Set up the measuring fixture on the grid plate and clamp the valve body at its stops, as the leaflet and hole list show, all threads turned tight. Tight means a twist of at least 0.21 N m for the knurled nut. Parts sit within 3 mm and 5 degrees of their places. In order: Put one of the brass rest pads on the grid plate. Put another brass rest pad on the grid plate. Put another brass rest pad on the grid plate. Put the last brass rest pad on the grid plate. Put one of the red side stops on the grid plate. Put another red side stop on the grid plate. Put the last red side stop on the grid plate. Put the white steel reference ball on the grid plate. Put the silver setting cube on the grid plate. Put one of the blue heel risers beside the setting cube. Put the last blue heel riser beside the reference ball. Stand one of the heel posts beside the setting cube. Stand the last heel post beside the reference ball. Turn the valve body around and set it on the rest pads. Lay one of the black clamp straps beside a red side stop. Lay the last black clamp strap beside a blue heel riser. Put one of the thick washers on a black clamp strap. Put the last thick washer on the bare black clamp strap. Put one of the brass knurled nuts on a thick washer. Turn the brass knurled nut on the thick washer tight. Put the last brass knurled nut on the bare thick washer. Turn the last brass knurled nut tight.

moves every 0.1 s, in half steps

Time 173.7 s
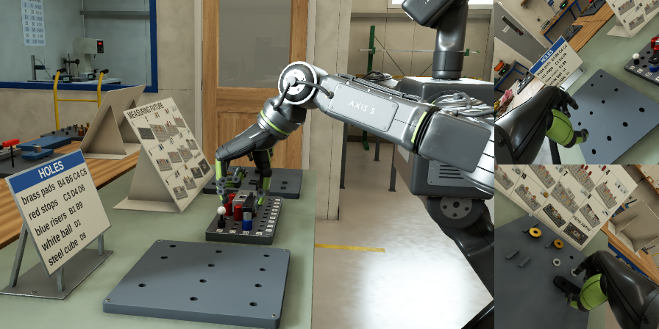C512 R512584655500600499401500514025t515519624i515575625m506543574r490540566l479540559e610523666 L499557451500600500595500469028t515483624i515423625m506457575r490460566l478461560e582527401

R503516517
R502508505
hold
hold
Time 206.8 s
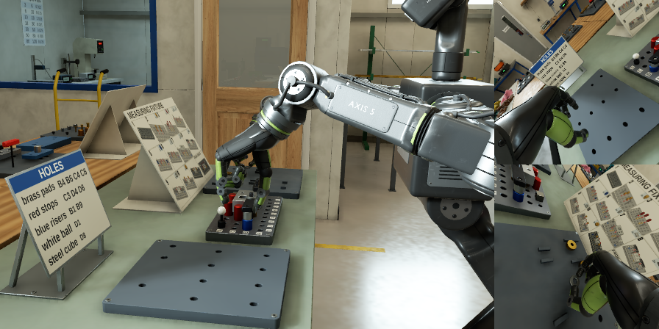C512 R501589641500600500418500443009t518529607i518563608m507545563r490543556l478541552e591527662 L499557451500600500595500469028t515483624i515423625m506457575r490460566l478461560e582528401

R511476399500516500500e506474501
R509476399497518501500
R510478397497518501500
R511478395498518499500
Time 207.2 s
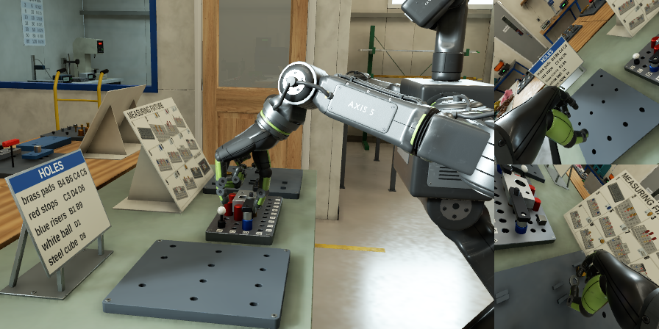C512 R503585619500600500411500454009t518529607i518563608m507545563r490543556l478541552e591523662 L498557451500600500595500469028t515483624i515423625m506457575r490460566l478461560e582528401

R512480398498518499500
R511478399500518500500e458474481
R511478395500518500500e446470473
R510478397498518499500
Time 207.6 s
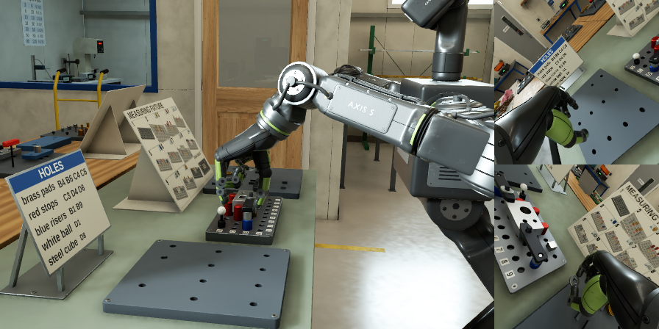C512 R505580596500600500406500465009t518529607i518563608m507545563r490543556l478541552e583517658 L498557451500600500595500469028t515483624i515423625m506457575r490460566l478461560e581528401

R511480395498518499500
R512480398500518500500
R512482402500516500500
R511486408499514502500e432480442
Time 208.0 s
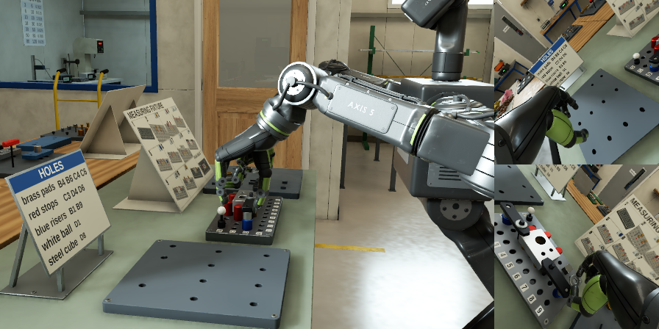C512 R506577577500600500403500476009t518529607i518563608m507545563r490543556l478541552e568513648 L498557451500600500595500469028t515483624i515423625m506457575r490460566l478461560e582528401

R509492423497510501500e444480445
R507498442
R504502462
R503504484500500500500
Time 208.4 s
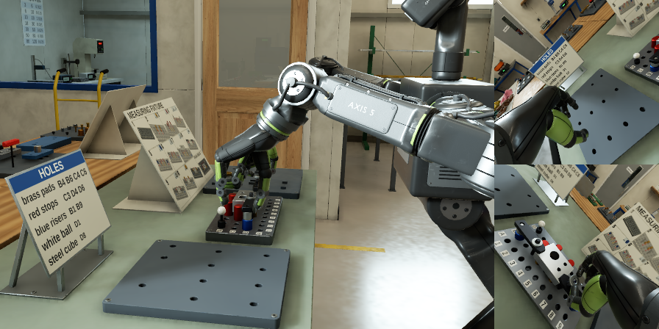C512 R507577563500600500402500480009t518529607i518562608m507545563r490543556l478541552e558511639 L498557451500600500595500469028t515483624i515423625m506457575r490460566l478461560e582527401

hold
R504500502
hold
hold
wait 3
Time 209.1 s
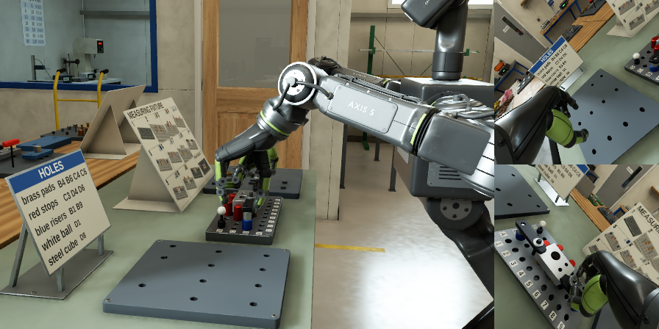C512 R508577563500600500402500480009t518529607i518562608m507545563r490543556l478541552e558511638 L498557451500600500595500469028t515483624i515423625m506457575r490460566l478461560e582527401

R503500503
hold
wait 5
R501500503
R500504504
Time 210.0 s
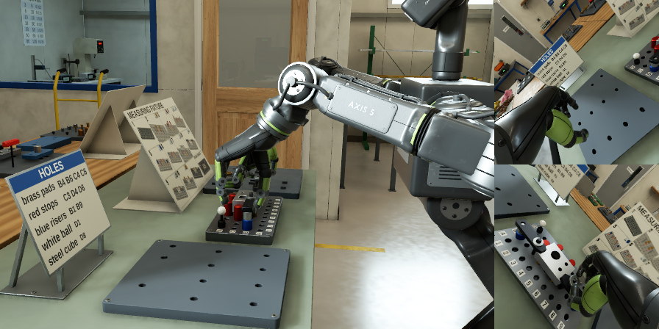C512 R508577563500600500402500480009t518529607i518562608m507545563r490543556l478541552e558511638 L498557451500600500595500469028t515483624i515423625m506457575r490460566l478461560e582527401

R502506505501500498500
R503508503
R502508501
R502508501
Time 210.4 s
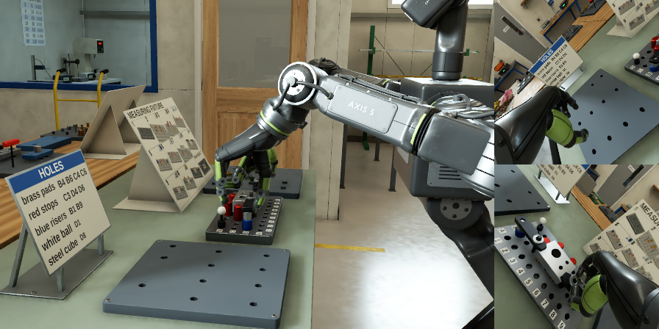C512 R508580563501600500402501480009t518529607i518562608m507545563r490543556l478541552e557512638 L498557451500600500595500469028t515483624i515423625m506457575r490460566l478461560e582527401

R502506501
R504506502
R504508502
R502508501
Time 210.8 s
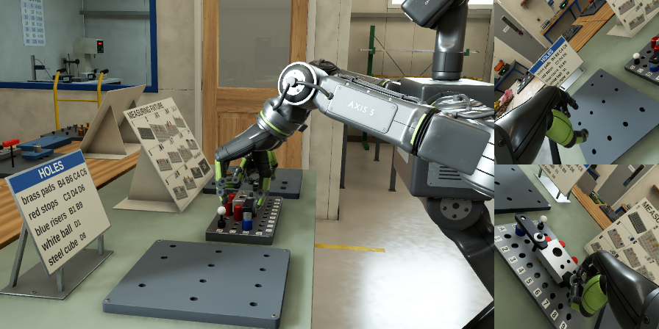C512 R508582563501600500402501480009t518529607i518563608m507545563r490543556l478541552e557514638 L498557451500600500595500469028t515483624i515423625m506457575r490460566l478461560e582527401

R502506501
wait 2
Rt500503499i501496499
R503498503t500500501i500499500
R504496502t500498500i500502500
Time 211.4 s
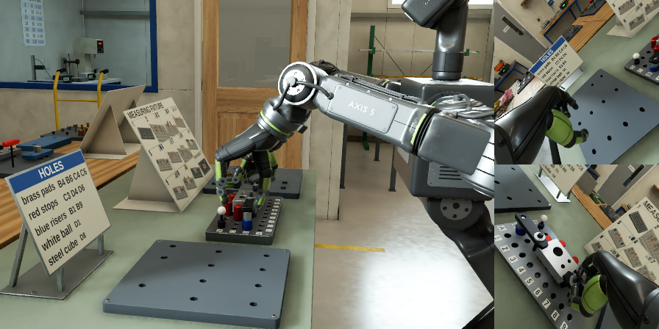C512 R508582563501600500402501480009t518529607i518563608m507545563r490543556l478541552e557514638 L498557451500600500595500469028t515483624i515423625m506457575r490460566l478461560e582527401

R502490501t499495500i499505500
R502480501t499491500i499510499m500499503r500499502l500499502
R503468503t499494501i499508500m500499506r500498504l500499504
R504458511t499497500m500500506r500499503l500499503
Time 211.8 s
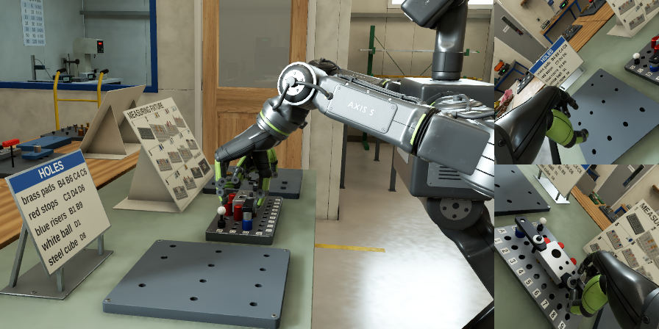C512 R508578563501600500402501480021t517521607i517571608m507544566r490541559l478540553e558512639 L498557451500600500595500469028t515483624i515423625m506457575r490460566l478461560e582527401

R505450518t500500499m500500506r500497504l501498503e521472512
R507452523t500500499m500500505r500498504l501498503e525472514
R507460523
R503478517m500500502l500500502
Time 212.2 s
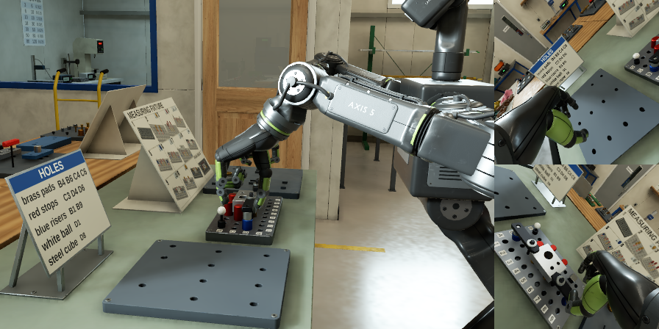C512 R508569567501600500402501480022t517521607i517572608m507544573r490539563l479538557e563507642 L499557451500600500595500469028t515483624i515423625m506457575r490460566l478461560e582528401

Rr500501502
Rl500500501
Rl500500501
R503498503r500500501
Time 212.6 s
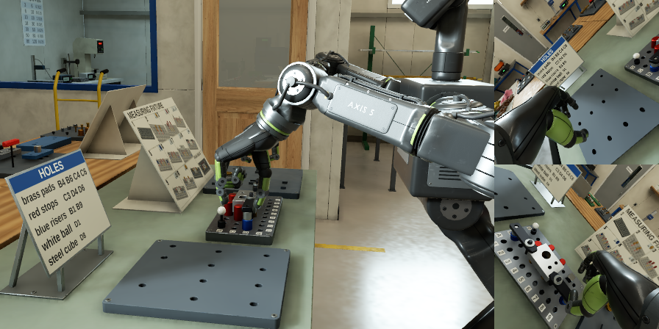C512 R508568568501600500402501480022t517521607i517572608m507544574r491540565l479538559e563507642 L498557451500600500595500469028t515483624i515423625m506457575r490460566l478461560e582528401

hold
hold
Rt500498504i500504506m499500505
Rt501490513i501514514m499502521
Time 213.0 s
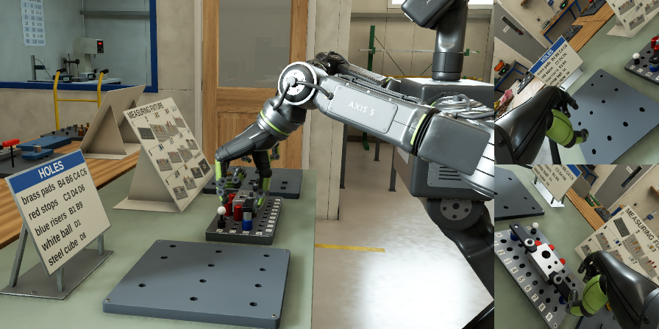C512 R508568568501600500402501480023t517521608i516574610m506544575r491540566l478538559e563507643 L498557451500600500595500469028t515483624i515423625m506457575r490460566l478461560e582528401

Rt501478517i503525516m498523542
Rt500472511i504524509m500555543
Rt500477503i506516501m501553527
Rt498489499i505507499m502537507
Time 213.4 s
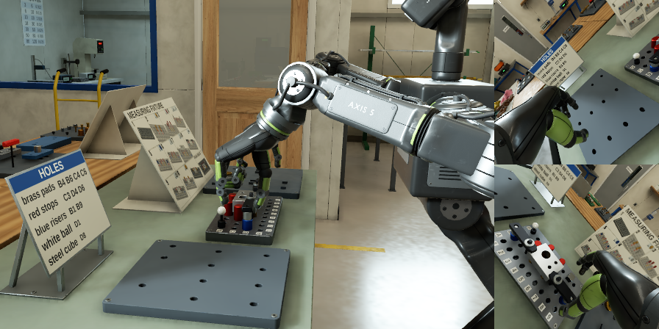C512 R508568568501600500402501480089t517492624i521602625m505590625r491540566l478538559e563507643 L498557451500600500595500469028t515483624i515423625m506457575r490460566l478461560e582528401

Rt498496499m501516500
hold
Rt499499500
hold
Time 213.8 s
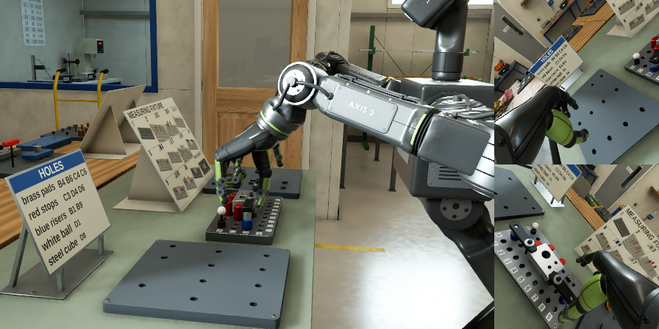C512 R508568568501600500402501480096t515488623i524606624m506606625r491540566l478538559e563507643 L498557451500600500595500469028t515483624i515423625m506457575r490460566l478461560e582528401

hold
Rt500501500i500498500m500499500
R499494513500504500500t500512501i500485501m500488500
R493490525500508500500t500512501i500485501
R486494544499512502500t500515501i500487500m500488500
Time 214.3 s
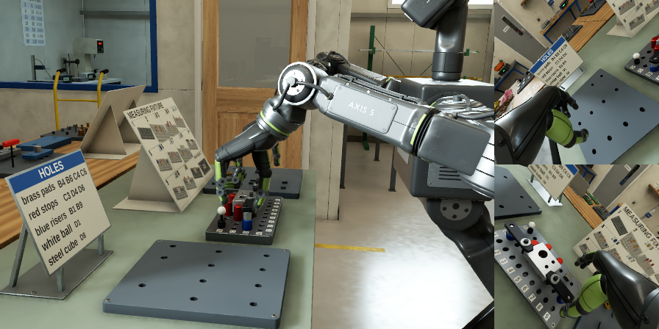C512 R507567571501600500401501483082t515497624i524593625m506596625r491540566l478538559e565507643 L498557451500600500595500469028t515483624i515423625m506457575r490460566l478461560e582528401

R479502561499516502500t500513500i500488500m500488500
R475510574500516500500t500513500i500488500m500488500
R470512579500516500500t500511500i500495500m500488500e525512522
R471514577500518500500t500505500i500495500m500495500e522510519
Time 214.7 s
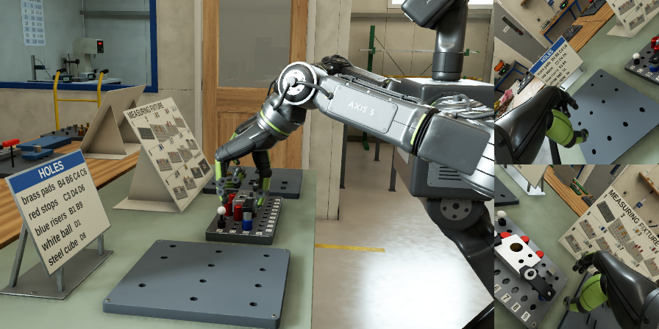C512 R502569585501600500400501495053t515513624i524580625m506582625r491540566l478538559e570510649 L498557451500600500595500469028t515483624i515423625m506457575r490460566l478461560e582527401

R471516577500518500500t500503500m500495500e520514518
R472520580501518503500t500499500i500499500m500499500e520518518
R473520578501516503500t500505500i500498500m500496500r500501499l501501499e517516515
R473524578500518500500t500501500m500499500r500501500l500501500
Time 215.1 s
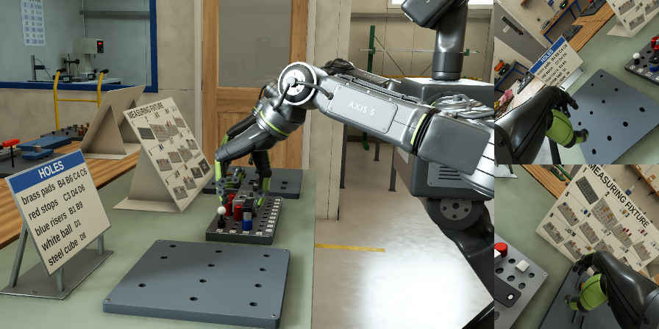C512 R495574602500600500400500508047t515515624i524578625m506578625r491540565l479539559e574513653 L498557451500600500595500469028t515483624i515423625m506457575r490460566l478461560e582528401

R472526575500518500500t500506499i500496499m500497499r500500499l500500499
R474534572500518500500t500499500i500501500m500501500r499500501l500500501
R477540564499516502500m500501500
R484540545501514503500r500500501
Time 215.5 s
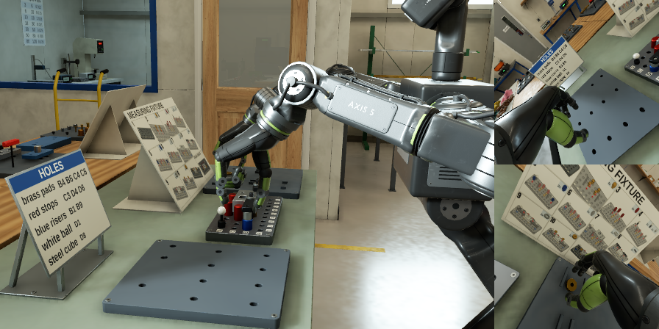C512 R489582617501600499402501521044t515517624i524577625m506577625r490540566l479539559e575518654 L498557451500600500595500469028t515483624i515423625m506457575r490460566l478461560e582528401

R493534525502510501500t500499500
R498522510
hold
R502500501
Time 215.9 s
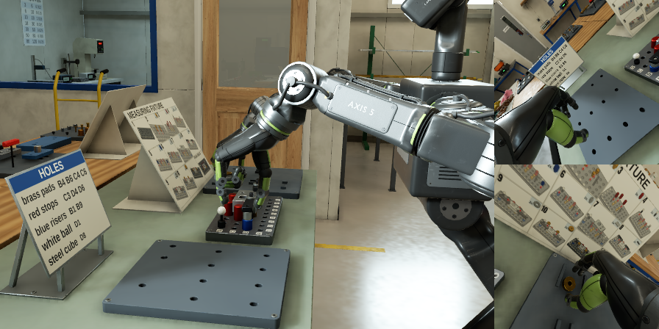C512 R487587621501600500403501525046t515517624i524577625m506577625r490540566l479539560e574520654 L498557451500600500595500469028t515483624i515423625m506457575r490460566l478461560e582528401

hold
R502498501
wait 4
R501496498
hold
hold
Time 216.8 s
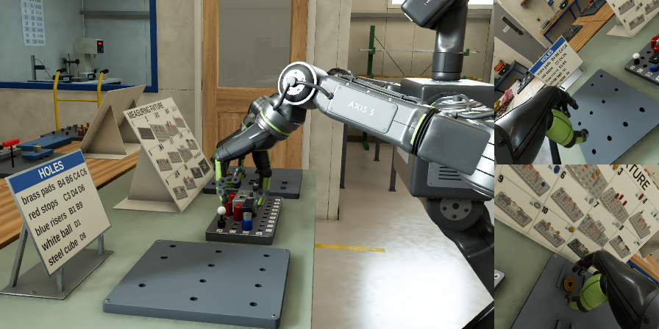C512 R487587620500600500403500525046t515517624i524577625m506577625r490540566l479539560e574520654 L498557451500600500595500469028t515483624i515423625m506457575r490460566l478461560e582528401

hold
R502508501499500502500t500505500i500495500m500495500e500498500
R501516503
R499518502t500505500i500495500m500495500
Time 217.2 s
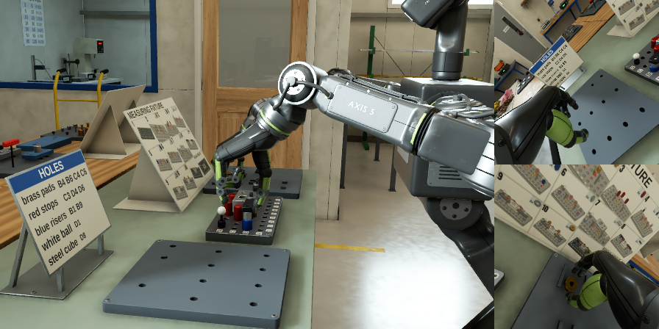C512 R487589620500600500403500525037t515520624i524573625m506573625r490540566l479539560e574520654 L498557451500600500595500469028t515483624i515423625m506457575r490460566l478461560e582527401

R500520500t500504500i500495500m500495500
R502516501t500504500i500495500m500495500
R502508501t500504500i500495500m500495500
Rt500504500i500495500m500495500
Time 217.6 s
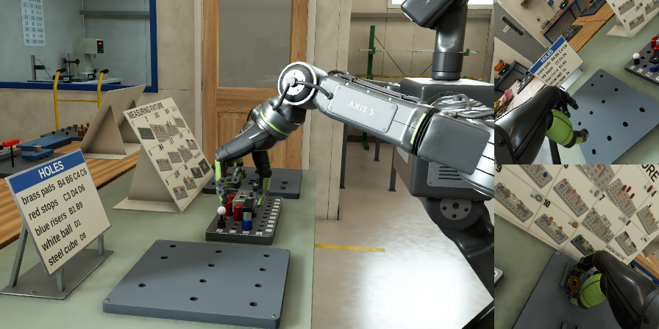C512 R487592620500600500403500525028t515524624i524567625m506567625r490540566l479539560e573522654 L498557451500600500595500469028t515483624i515423625m506457575r490460566l478461560e582527401

Rt500499500i500495500m500495500
Rt500501500i500499500m501500500
Rt500507499i499498499m500498499r500500499l500500499
Rt501514497i499496499m500497498r500500497l500500497
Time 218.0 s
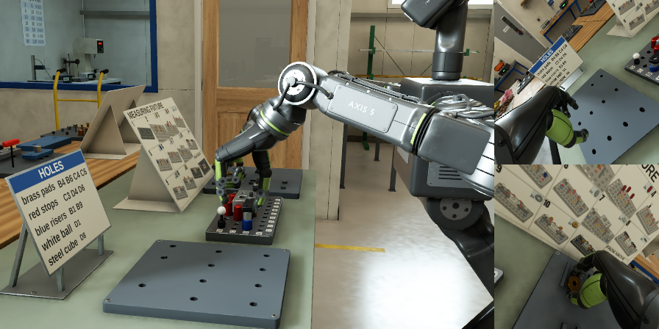C512 R487592620500600500403500525026t515525625i524565625m506566625r490540566l478539559e573522654 L498557451500600500595500469028t515483624i515423625m506457575r490460566l478461560e582527401

Rt501517496i499494498m500494498l501500497
Rt501515496i499493498r500500497
Ri499492497m500492497r500500497l501501498
Ri499492498r500500497l501500498
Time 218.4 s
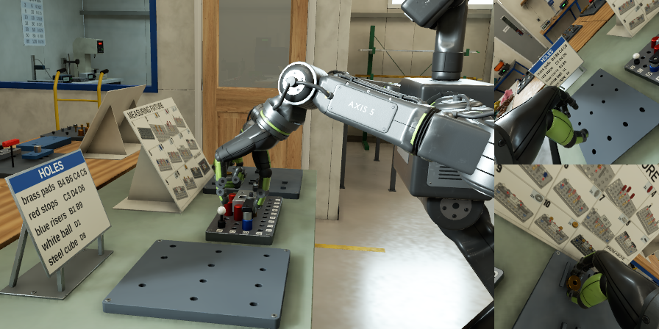C512 R487592620500600500403500525024t515526624i524565625m507566625r490540562l479540556e573522654 L498557451500600500595500469028t515483624i515423625m506457575r490460566l478461560e582527401

R502490501r500500497l500500498
R503480497r500500497l500500498
R510470483500488500500
R515464467500472500500r500501498l500501498
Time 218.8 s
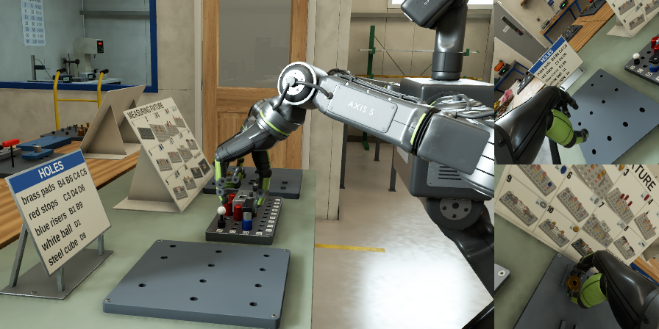C512 R488588618500600500402500519024t515526624i524565625m507566625r491540559l479540553e574521654 L498557451500600500595500469028t515483624i515423625m506457575r490460566l478461560e582527401

R519466458500456500500
R519470454500442500500e516486508
R520474452500436500500r499501499l500501499e511490505
R520476452500436500500e505496503
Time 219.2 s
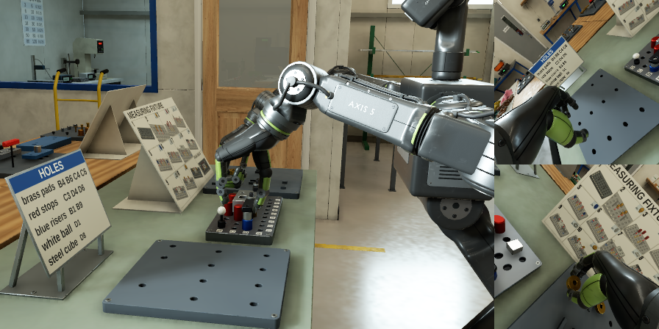C512 R492582608500600500403500477024t515526624i524565625m507566625r490541557l478541552e577518655 L498557451500600500595500469028t515483624i515423625m506457575r490460566l478461560e582527401

R521478450500436500500e500500500
R521478450500436500500t502515496r500501499e493504497
R519478449498436499500e487508494
R519480449498436499500e477506487
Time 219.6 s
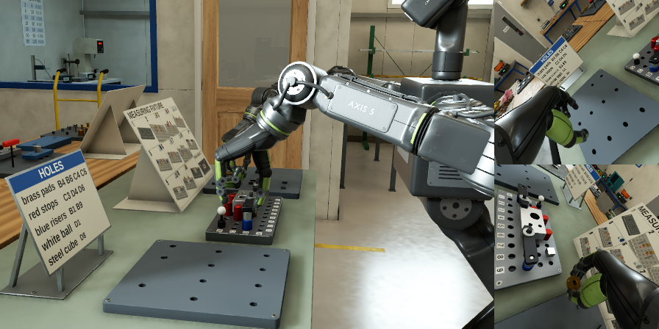C512 R496578597500600500424500435024t516526624i524565625m507566625r490542556l478542551e575519655 L498557451500600500595500469028t515483624i515423625m506457575r490460566l478461560e582527401

R521480450500436500500
R521480450500434500500
R521480450500434500500
R521480450500436500500
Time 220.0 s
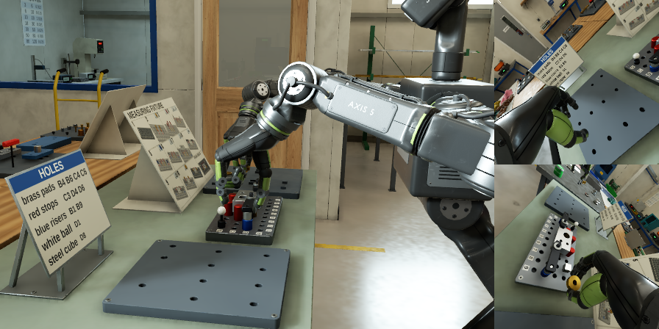C512 R500574585500600500464500407024t516526624i524565625m507566625r490542556l478542551e569521650 L498557451500600500595500469028t515483624i515423625m506457575r490460566l478461560e582527401

R521480450500436500500
R521480450500436500500e454502461
R522484448500436500500e449494452
R522484448500436500500
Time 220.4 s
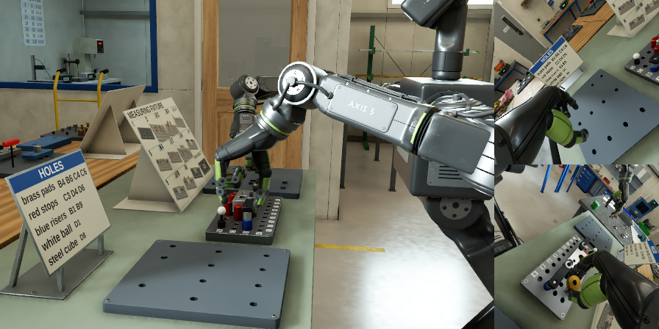C512 R504570574501600500511500401024t516526624i524565625m507566625r490542556l478542551e559522642 L498557451500600500595500469028t515483624i515423625m506457575r490460566l478461560e582527401

R522488448502436501500
R521492450500438500500
R517504457500450500500
R515512467500464500500
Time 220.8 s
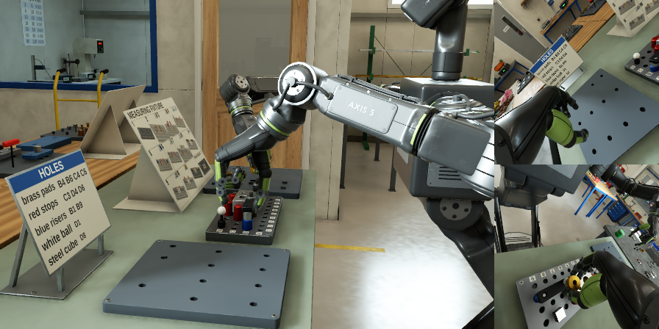C512 R507570564500600500550500414024t516526624i524565625m507566625r490542556l478542551e550523631 L498557451500600500595500469028t515483624i515423625m506457575r490460566l478461560e582527401

R510510483500480500500
R504506495
hold
hold
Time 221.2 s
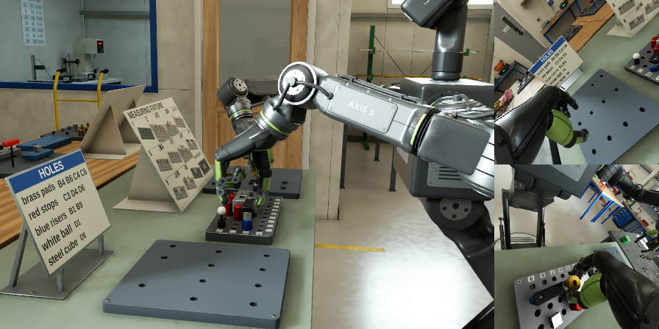C512 R508572562500600500555500417024t516526624i524565625m507566625r490542556l478542551e548524628 L498557451500600500595500469028t515483624i515423625m506457575r490460566l478461560e582527401

R504498502
hold
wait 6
R503498503
Re502492501
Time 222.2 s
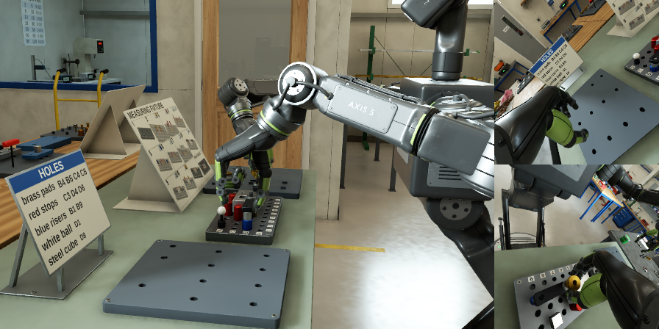C512 R508572562500600500555500416024t516526624i524565625m507566625r490542556l478542551e548524628 L498557451500600500595500469028t515483624i515423625m506457575r490460566l478461560e582527401

hold
hold
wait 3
R504500502
R504504502
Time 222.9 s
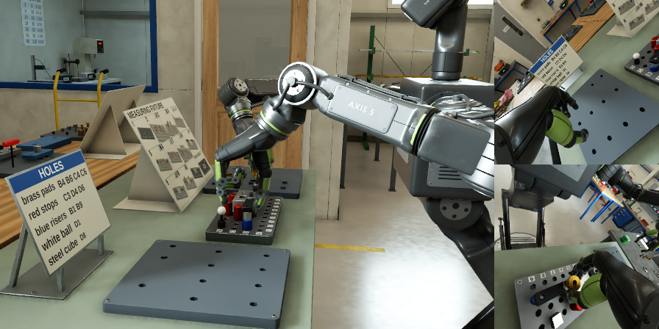C512 R508572562500600500555500416024t516526624i524565625m507566625r490542556l478542551e548523628 L498557451500600500595500469028t515483624i515423625m506457575r490460566l478461560e582527401

R502506501
R502508501
R504508502
R504506502
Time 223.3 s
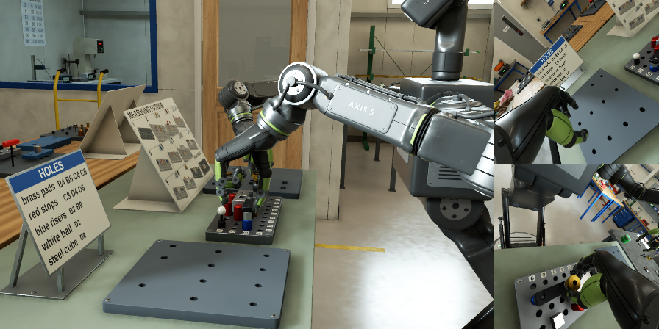C512 R508574562500600500555500416024t516526624i524565625m507566625r490542556l478542551e548525628 L498557451500600500595500469028t515483624i515423625m506457575r490460566l478461560e582527401

R504504502
hold
hold
R503498503500514500500
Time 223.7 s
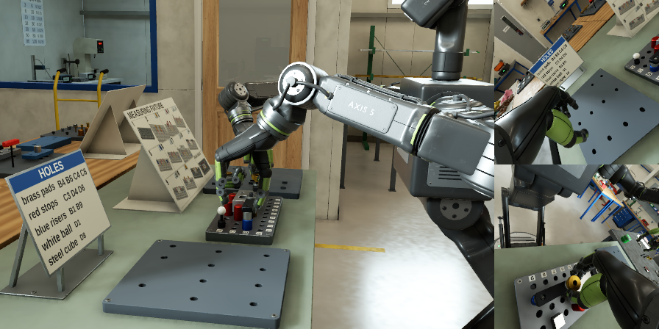C512 R508574562500600500555500416024t516526624i524565625m507566625r490542556l478542551e548525628 L498557451500600500595500469028t515483624i515423625m506457575r490460566l478461560e582527401

R503498503500530500500
R503498503499550502500
R503498503499568502500e537484548
R503498503500586500500
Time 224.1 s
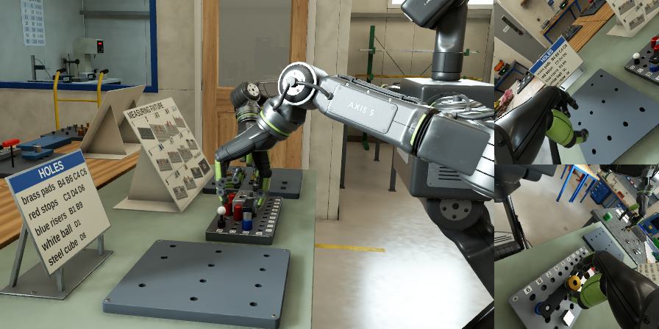C512 R508574562500600500515500401024t515526624i524565625m507566625r490542556l478542551e553523636 L498557451500600500595500469028t515483624i515423625m506457575r490460566l478461560e582528401

R501500503500596500500e545462545
R503498503497590501500e540446532
R503498503497578501500
R503500503500572500500
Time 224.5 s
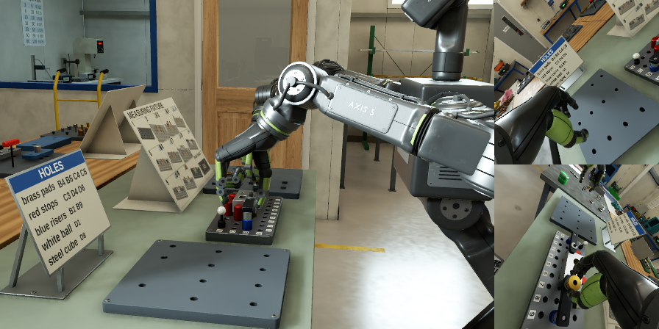C512 R508574562500600500453500412024t515527624i524565625m507566625r490542556l478542551e562513643 L498557451500600500595500469028t515483624i515423625m506457575r490460566l478461560e582527401

R503500503500568500500
R504500502500566500500e504464491
R504500502500566500500
R504500502500570500500e486490483
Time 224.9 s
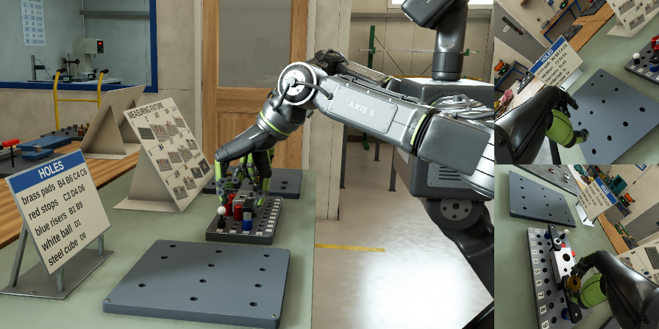C512 R508574562501600499417500444024t515527624i524565625m507566625r490542556l478542551e563505642 L498557451500600500595500469028t515483624i515423625m506457575r490460566l478461560e582528401

R503500503502576501500
R503500503502582501500
R503500503500592500500e456482438
R501500503500604500500
